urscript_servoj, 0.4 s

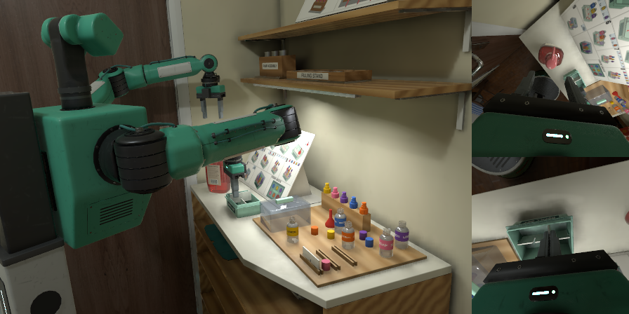R joints 93 8 -106 81 -85 75 98, 603 47 861, 0 -1 -100, 44 90 -1, 2. L joints 114 34 -103 72 109 -96 -124, 699 253 1128, 1 -1 -100, 33 -94 1, 64. Torso joints 595. Base. Camera -316 -936 1347, 67 70 -25, 71 -70 -6
servoj([1.6192, 0.1369, -1.8578, 1.4155, -1.4883, 1.3103, 1.7128]) # right
rq_move(251) # right
servoj([1.9909, 0.5902, -1.8043, 1.2499, 1.8956, -1.6751, -2.1649]) # left
rq_move(107) # left
set_torso([0.595])
set_base([0.000, 0.000, 0.0000])

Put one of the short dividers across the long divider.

servoj([1.6039, 0.1351, -1.8668, 1.4096, -1.5009, 1.2973, 1.7122]) # right
rq_move(255) # right
set_base([0.000, 0.000, -0.0001])
